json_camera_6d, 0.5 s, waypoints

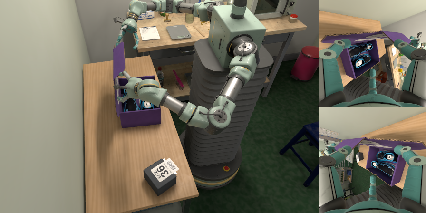R -205 -362 1386, -28 94 -17, 24 24 94, 109, tips 0 -62 147, 55 32 147, -54 32 146. L -154 -93 1127, -48 -14 87, -35 -87 -33, 109, tips 0 62 146, 55 -32 147, -54 -32 147. Base. Camera 1941, -1 -69 -72
{"right": {"position": [-0.205, -0.362, 1.386], "rotation": [-0.931, -0.223, 0.290, 0.236, 0.240, 0.942], "gripper": 0.109, "thumb": [0.000, -0.062, 0.147], "index": [0.055, 0.032, 0.147], "middle": [-0.054, 0.032, 0.146]}, "left": {"position": [-0.154, -0.093, 1.127], "rotation": [-0.803, 0.466, -0.371, -0.354, -0.874, -0.333], "gripper": 0.109, "thumb": [0.000, 0.062, 0.146], "index": [0.055, -0.032, 0.147], "middle": [-0.054, -0.032, 0.147]}, "base": [0.000, 0.000, 0.000]}

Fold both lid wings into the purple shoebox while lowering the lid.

{"right": {"position": [-0.216, -0.384, 1.399], "rotation": [-0.917, -0.299, -0.265, -0.262, -0.053, 0.964], "gripper": 0.109, "thumb": [0.000, -0.062, 0.147], "index": [0.054, 0.031, 0.147], "middle": [-0.054, 0.031, 0.146]}, "left": {"position": [-0.157, -0.076, 1.105], "rotation": [-0.875, -0.080, -0.477, 0.068, -0.997, 0.042], "gripper": 0.109, "thumb": [0.000, 0.062, 0.146], "index": [0.055, -0.032, 0.147], "middle": [-0.054, -0.031, 0.147]}, "base": [0.000, 0.000, 0.000]}
